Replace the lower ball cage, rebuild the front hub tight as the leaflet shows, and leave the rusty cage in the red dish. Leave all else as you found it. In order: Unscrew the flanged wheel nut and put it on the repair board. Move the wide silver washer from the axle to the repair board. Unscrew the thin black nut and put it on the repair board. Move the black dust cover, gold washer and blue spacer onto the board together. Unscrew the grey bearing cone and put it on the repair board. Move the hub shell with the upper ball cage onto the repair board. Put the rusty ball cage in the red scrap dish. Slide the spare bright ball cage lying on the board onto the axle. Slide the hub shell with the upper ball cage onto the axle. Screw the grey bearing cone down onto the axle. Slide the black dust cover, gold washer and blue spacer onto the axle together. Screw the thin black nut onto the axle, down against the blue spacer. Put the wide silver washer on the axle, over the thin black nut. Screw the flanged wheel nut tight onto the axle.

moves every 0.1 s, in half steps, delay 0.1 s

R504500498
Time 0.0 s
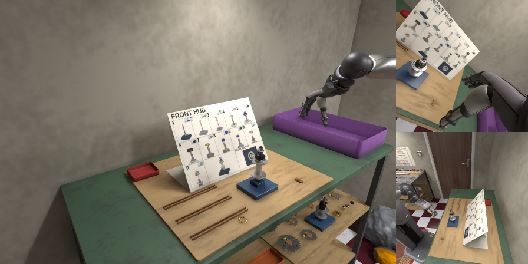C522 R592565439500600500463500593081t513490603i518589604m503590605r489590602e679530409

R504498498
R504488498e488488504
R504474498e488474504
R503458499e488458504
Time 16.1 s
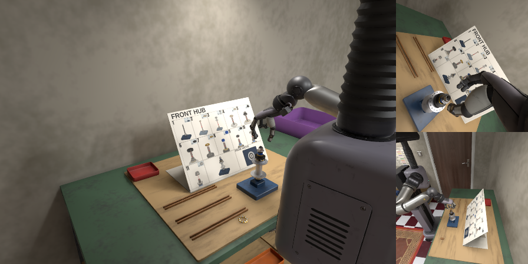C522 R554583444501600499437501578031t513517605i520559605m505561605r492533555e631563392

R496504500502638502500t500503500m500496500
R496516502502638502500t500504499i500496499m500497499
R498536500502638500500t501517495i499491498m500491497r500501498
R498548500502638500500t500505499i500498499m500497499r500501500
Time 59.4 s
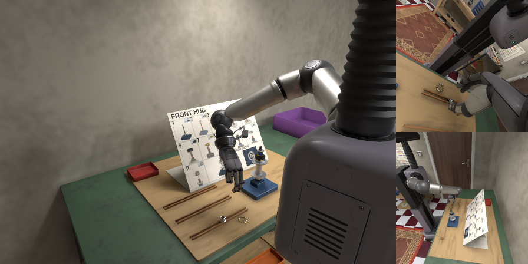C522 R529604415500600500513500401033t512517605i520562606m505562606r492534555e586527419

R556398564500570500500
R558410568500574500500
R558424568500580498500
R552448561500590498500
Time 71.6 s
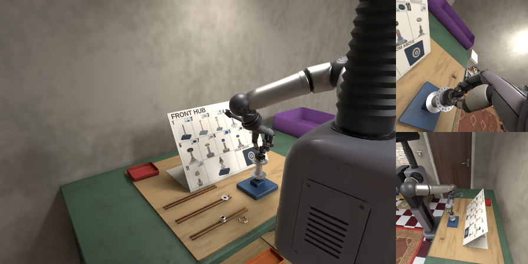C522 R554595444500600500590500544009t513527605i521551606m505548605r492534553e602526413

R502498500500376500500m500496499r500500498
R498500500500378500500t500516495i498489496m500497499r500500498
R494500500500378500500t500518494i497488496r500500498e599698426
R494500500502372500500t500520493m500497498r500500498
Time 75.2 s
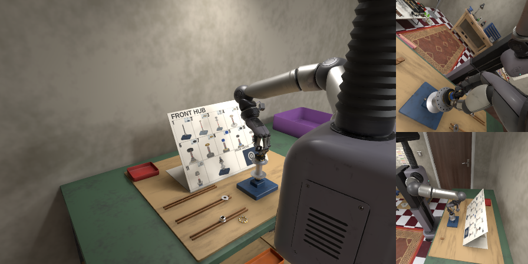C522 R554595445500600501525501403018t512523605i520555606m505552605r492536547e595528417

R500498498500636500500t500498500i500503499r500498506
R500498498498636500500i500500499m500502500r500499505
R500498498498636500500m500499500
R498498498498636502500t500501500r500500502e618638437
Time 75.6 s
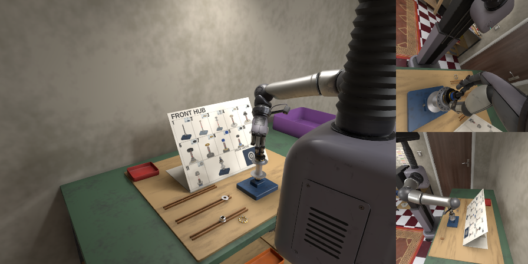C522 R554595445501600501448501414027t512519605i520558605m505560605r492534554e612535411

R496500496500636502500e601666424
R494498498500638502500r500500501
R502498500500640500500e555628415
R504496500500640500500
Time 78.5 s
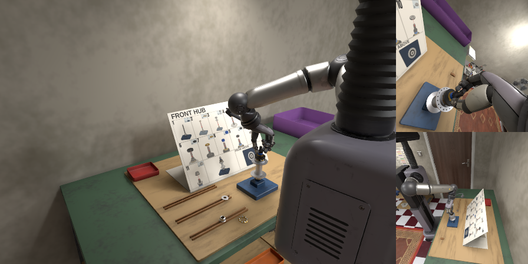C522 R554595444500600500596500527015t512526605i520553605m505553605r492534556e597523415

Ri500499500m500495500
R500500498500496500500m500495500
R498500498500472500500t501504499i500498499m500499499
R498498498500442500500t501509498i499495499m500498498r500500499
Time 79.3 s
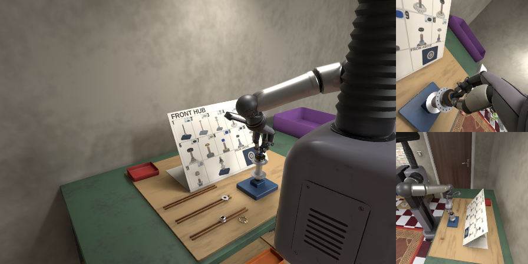C522 R555595445500600499569501572011t512526604i520551606m506549605r492534553e611531410

R492500495500396500500t501512496i499493497m499496498r500500498e594688444
R490500495500388500500t501514495r500500498e577698425
R498498496502378500500i499491497m500495497r500500498e564676404
R500498498504368500500t503511497r500500498
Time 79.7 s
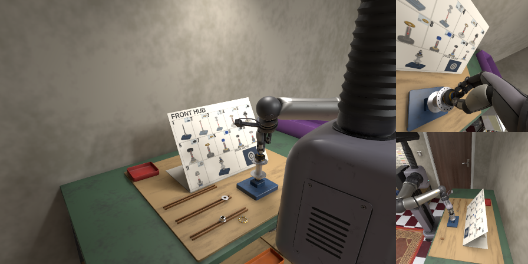C522 R554595444499600498511502599010t511528604i520551605m504549605r492534551e625561399

R500498498504362500500m500493497r500500498
R500498498502360500500r500501498e522550443
R498498496502358500500
R498498496500358502500e498498506
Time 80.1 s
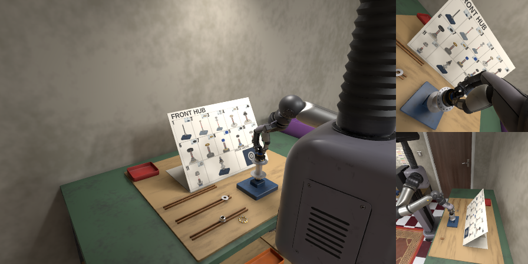C522 R554595445501600499437501578009t511528604i521551606m505549604r492534548e630572389

R498498496500358502500
R498498496498358502500t504512497i497490497m500495498r500501499
R498498496498358502500
R498498494498358502500
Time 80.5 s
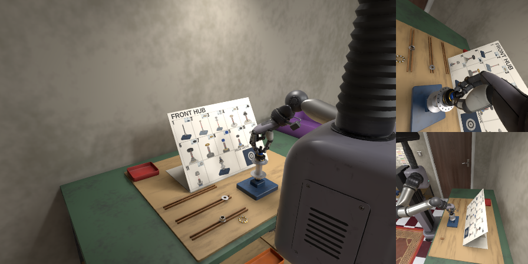C522 R554595445501600501400501507010t511527604i520551606m505549604r492535547e627564396

R500498494498358502500
R502498496498360500500
R504496498498360500500
R502496498498360500500
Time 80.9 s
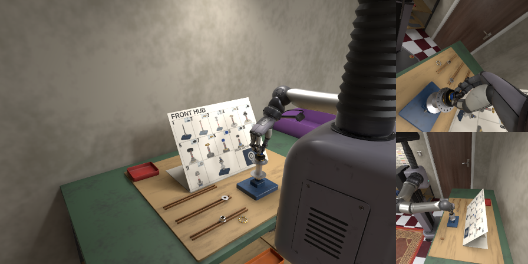C522 R554595445500600501427501431010t511527605i519550606m504548604r492536547e615539409

R500498496498358500500
R500498496498358498500
R500498496498358498500e408472526
R500498496498360498500
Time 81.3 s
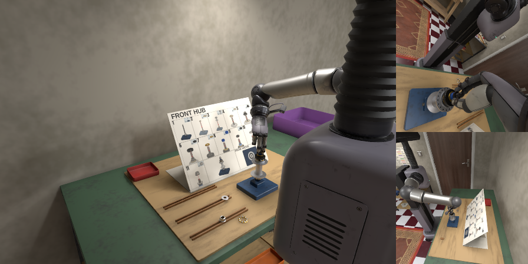C522 R554595445499600501501501400010t511527605i519550606m504549604r492536547e596528416

R500498498498366498500
R500498498498404498500
hold
R500498498500482498500t503514495m501497499
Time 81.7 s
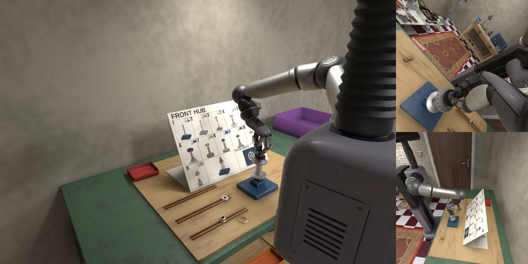C522 R554595444499600500564501423010t512527605i519550606m504548604r492536547e590525417

hold
hold
R500498498500500498500
Rt502507498i500495498m500498499
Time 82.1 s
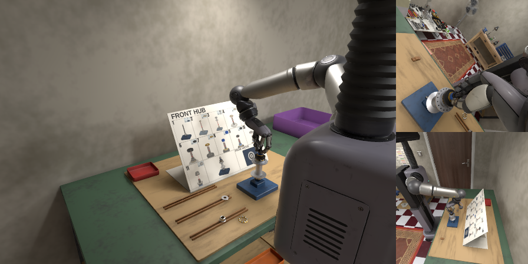C522 R554595444499600500567501426010t511527604i519550606m505549605r492536547e590525417

Rt500500501i500501500m499500500
R500498498500524498500t500499500i500502500m500502500
R500500498500566498500t500498500i499503500m500503500
R498500498500606498500t501497499i499504500m500504500
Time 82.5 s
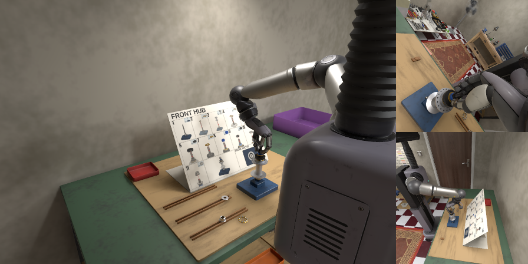C522 R554595444500600500563500422014t511524605i519551606m505550605r492536547e590526417

R498500498500628500500t501494499i500507500m500507500r500499502
R498498498500636500500t502495499m500507500r500499504e571530486
R498496496500638500500t501498500m500505500r500499504
R498496496500638500500r500499505
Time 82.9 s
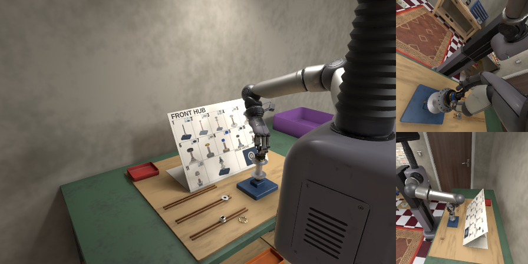C522 R554595445500600501496501400026t512519604i519558606m505557605r492535550e601530415

R500496496500636500500i501500500r500499505
R498498496498636502500
R494500496498636502500t500501500e605658429
R492500496498636502500
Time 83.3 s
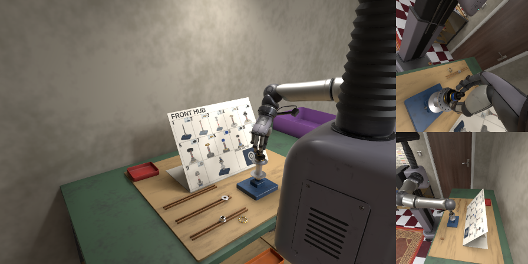C522 R555595445501600501426501433026t512520604i520559606m505558605r492533555e620546406

R496498500500638502500
R500498500500640502500
R502498500500640500500
R502498500500638500500e526546444
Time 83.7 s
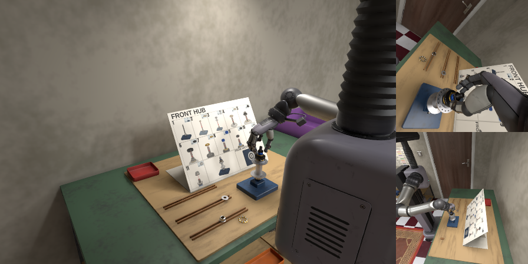C522 R554595444501600500400501506025t512520604i520558606m505558605r492534555e629567393

R500496500500638500500
R498496500502636502500
R496496500502636502500e495488514
R496498500502638502500
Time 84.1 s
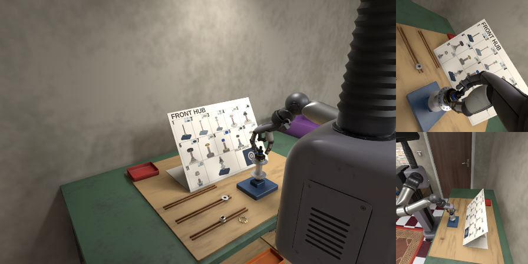C522 R555595444501600499435501576025t512520604i520558606m505558605r492534555e631569389

R496498502502638500500
R496498502502638500500
R498498502504638500500
R500496502504638498500
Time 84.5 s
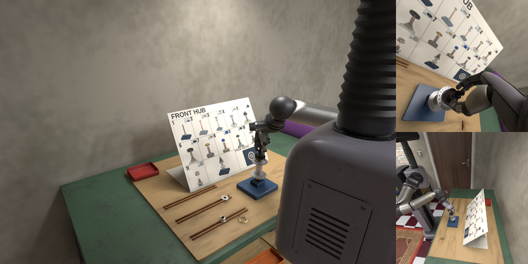C522 R554595444500600498508502600025t512520604i520558606m505558605r492534555e624553403

R502496500504640498500
R500496500502638498500
R498496498502638500500
R496496498502614500500e408440524
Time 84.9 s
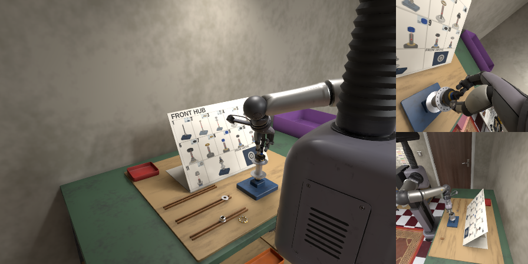C522 R555595444500600499577500563025t512520604i520558606m505558605r492534555e605530413

R496496498502572500500
hold
hold
hold
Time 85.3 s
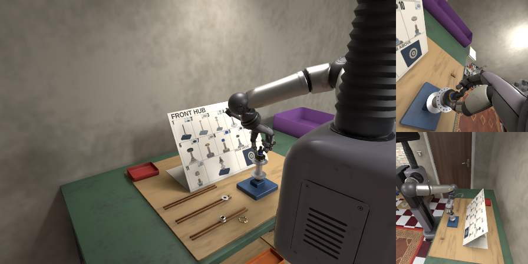C522 R554595444500600500596500527025t512520604i520558606m505558605r492534555e598525415

hold
Rt500504500i500494499m500496500
R498500498500498500500t500505500i500494500e496490498
Ri500494500m500496500e494486498
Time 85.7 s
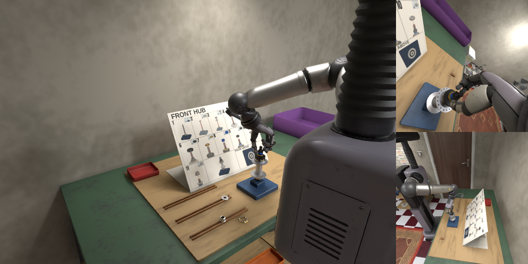C522 R554595444500600500596500527019t512523604i520554605m505556605r492534555e597525415

R500498498t500504500i500495500m500496500
Rt500504500i500494500m500496500
Rt500502500i500499500m500496500
Rt500499500m500495500
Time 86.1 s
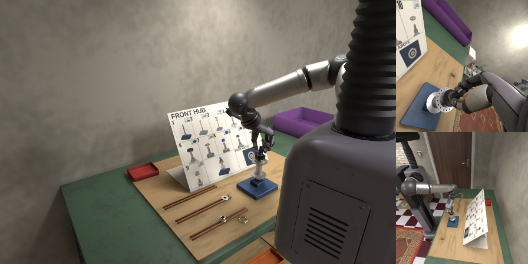C522 R554595444500600500596500527013t512525605i521551606m505551605r492534555e597523415

R498498498500496500500m500495500
R498498498500474500500t500502499i499497499m500499500
R498498498500444500500t501507499i499495499m500499499
R500498498500408500500t501511497i499493498m500497498r500500498
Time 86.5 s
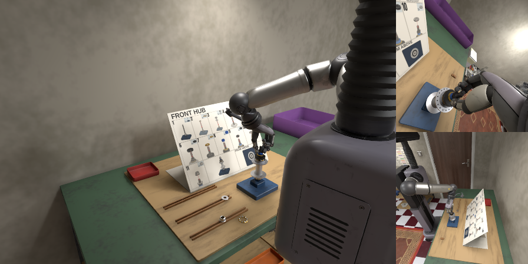C522 R554595444500600500592500539013t512525604i520551606m505549605r492534555e599524414

R500498498500384500500t501512497m500496498e596556470
R500498498500384500500i499493498r500500497
R496500496500392500500t501513496m500496498
R492500495500400500500t501515495i498491497m500496498r500500498e594690446
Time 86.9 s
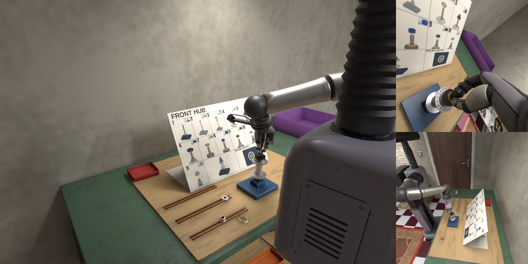C522 R555595445500600499550501587010t513526605i521550606m505547604r492534552e616536408

R492500495500392500500r500500498e577702427
R498500496502380500500t502513496m500496498r500500498e562680406
R500500498502368500500r500500498
R500500496502362500500
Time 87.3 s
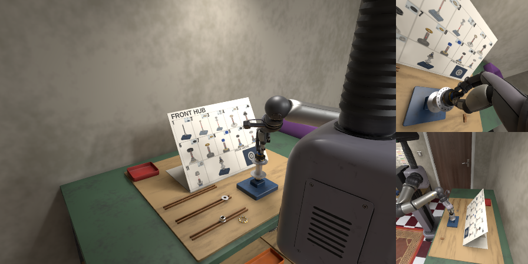C522 R554595444500600499485501599009t511528604i520551606m505549604r492534550e627566395

R500500496502360500500t504512496i498490496r500501498e522554439
R500500496502360502500
R498498496500360502500e498500502
R498498496500358502500
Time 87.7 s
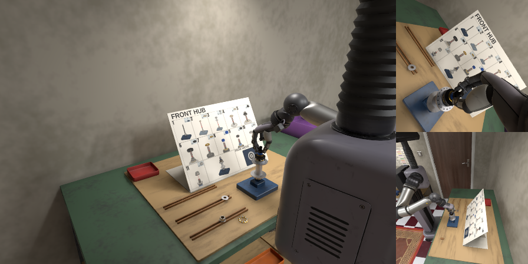C522 R554595445501600500418501557009t512528604i521551606m505549604r492535548e630572389

R498498496500358502500r500501499
R498498494498358502500
R498498494498358502500
R500498494496358502500
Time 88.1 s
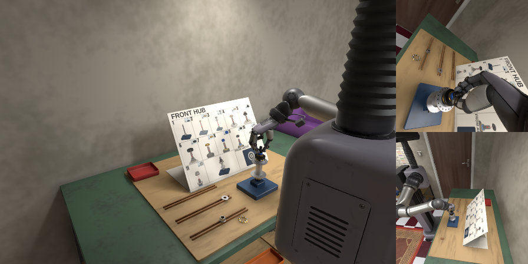C522 R554595445501600501402501478010t511527604i520550605m505548604r492535547e626560399

R502498494498358500500e417328583
R504496496498360500500t505514496m500497500r499501499
R502498496498360500500
R500498496496360500500
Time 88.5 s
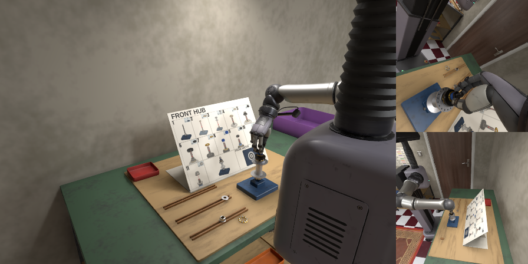C522 R554595445500600501450501414010t511527604i520550605m505549605r491536547e610534411

R500498496498358498500
R502498496498358498500
R502498496498358498500
R502498498498364498500
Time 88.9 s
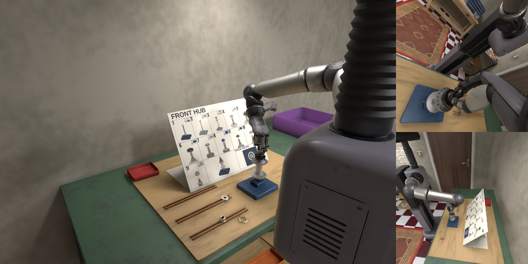C522 R554595444499600501529501404010t512527604i520550605m505548605r491536546e594527417

R502498498498400498500e468486504
hold
R502498498500480498500
hold
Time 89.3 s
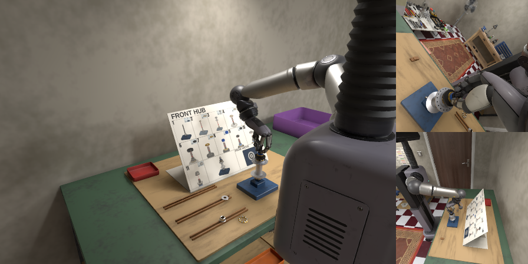C522 R554595444499600500567500426010t512527604i520550605m505548605r491536546e590525417

hold
hold
R500498498500500498500t502508498i499495499m500498500
R500498498500508498500t500501500i500499500m500499500
R500500498500546498500t500499500i500501500m500501500
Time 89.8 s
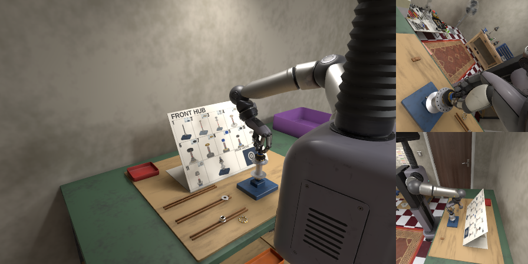C522 R554594444500600500567500426011t512526605i520550606m505548605r491536546e590525417

R500500498500590500500t500497500i500503500m500503500
R500500500500624500500t501497500i500504500m500504500
R500498498500638500500t501495500i500507500m500508500r500499502
R498496498500642500500m500509500r500498505e583532479
